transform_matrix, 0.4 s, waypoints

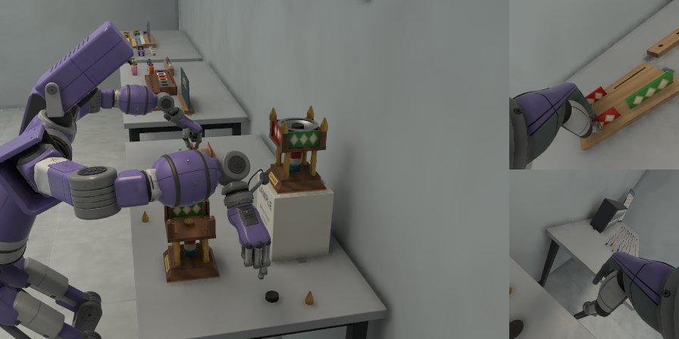R 537 -527 171, 1 1 -100, 19 -98 -1, 24, tips 15 20 125, 15 74 125, 6 43 74, -10 40 66. L 546 533 44, 0 0 -100, -100 1 0, 0, tips 15 -40 124, 16 -54 125, 6 -44 69, -10 -40 61. Base. Camera 278 -1486 833, 23 89 -40, 97 -24 2
right matrix: 0.982 0.189 0.007 0.537 0.189 -0.982 0.009 -0.527 0.008 -0.007 -1.000 0.171; gripper: 0.024; thumb: 0.015 0.020 0.125; index: 0.015 0.074 0.125; middle: 0.006 0.043 0.074; ring: -0.010 0.040 0.066
left matrix: -0.007 -1.000 -0.001 0.546 -1.000 0.007 0.000 0.533 0.000 0.001 -1.000 0.044; gripper: 0.000; thumb: 0.015 -0.040 0.124; index: 0.016 -0.054 0.125; middle: 0.006 -0.044 0.069; ring: -0.010 -0.040 0.061
base: 0.000 0.000 0.000

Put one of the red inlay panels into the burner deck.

right gripper: 0.025; middle: 0.006 0.043 0.075
left matrix: -0.007 -1.000 -0.001 0.544 -1.000 0.007 0.000 0.513 0.000 0.001 -1.000 0.093; thumb: 0.016 -0.048 0.121; index: 0.017 -0.046 0.122; middle: 0.006 -0.044 0.065; ring: -0.010 -0.041 0.057
